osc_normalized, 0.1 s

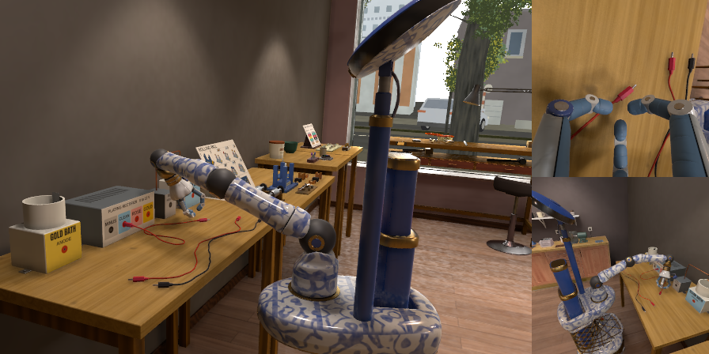R 492 -342 897, -47 -22 -86, -76 60 26, 24, tips 0 -20 133, 17 10 133, -18 10 132. Base. Camera 207 1230 1374, 1 -98 -20, -100 -2 4

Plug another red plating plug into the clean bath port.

[-0.033, -0.014, -0.047, 0.001, 0.001, -0.022, 0.66, 0.000, 0.000, 0.000, 0.000, 0.000, 0.000, 0.000, 0.000, 0.000, 0.000, 0.000, 0.000]
